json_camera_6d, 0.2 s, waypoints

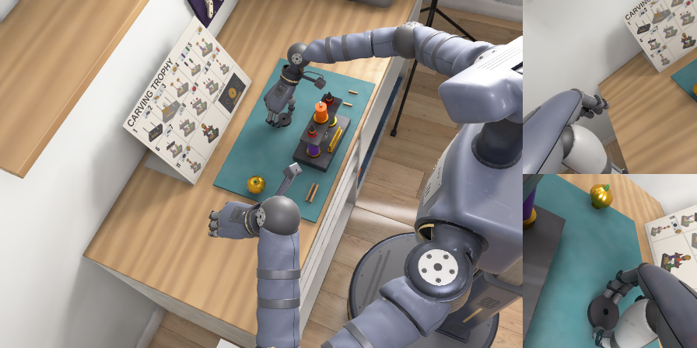R 71 -179 1541, 13 45 88, -73 65 -22, 39, tips 15 19 124, 24 74 125, 6 73 125, -10 40 63, -21 39 57. L -32 115 1024, 13 45 88, 90 31 -30, 96, tips 15 12 123, 21 -106 124, 4 -106 125, -13 -107 122, -28 -104 102. Base. Camera 2114, -13 -45 -88
{"right": {"position": [0.071, -0.179, 1.541], "rotation": [0.672, 0.613, -0.415, -0.728, 0.649, -0.220], "gripper": 0.039, "thumb": [0.015, 0.019, 0.124], "index": [0.024, 0.074, 0.125], "middle": [0.006, 0.073, 0.125], "ring": [-0.010, 0.040, 0.063], "little": [-0.021, 0.039, 0.057]}, "left": {"position": [-0.032, 0.115, 1.024], "rotation": [0.408, -0.838, 0.362, 0.903, 0.312, -0.296], "gripper": 0.096, "thumb": [0.015, 0.012, 0.123], "index": [0.021, -0.106, 0.124], "middle": [0.004, -0.106, 0.125], "ring": [-0.013, -0.107, 0.122], "little": [-0.028, -0.104, 0.102]}, "base": [0.000, 0.000, 0.000]}

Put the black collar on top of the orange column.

{"right": {"position": [0.069, -0.183, 1.534], "rotation": [0.673, 0.613, -0.414, -0.727, 0.650, -0.220], "gripper": 0.024, "thumb": [0.016, 0.039, 0.120], "index": [0.023, 0.062, 0.123], "middle": [0.006, 0.063, 0.123], "ring": [-0.010, 0.040, 0.060], "little": [-0.021, 0.040, 0.055]}, "left": {"position": [-0.033, 0.115, 1.024], "rotation": [0.408, -0.838, 0.362, 0.903, 0.312, -0.296], "gripper": 0.096, "thumb": [0.015, 0.012, 0.123], "index": [0.021, -0.106, 0.124], "middle": [0.004, -0.106, 0.125], "ring": [-0.013, -0.107, 0.122], "little": [-0.028, -0.104, 0.102]}, "base": [0.000, 0.000, 0.001]}
